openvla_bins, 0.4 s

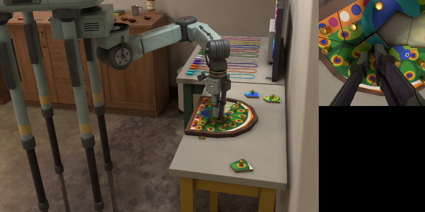R 218 22 1414, 5 90 44, 66 -36 66, 10. Base. Camera 707, -5 -90 -44

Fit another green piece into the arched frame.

127 131 130 128 130 129 0 128 128 128
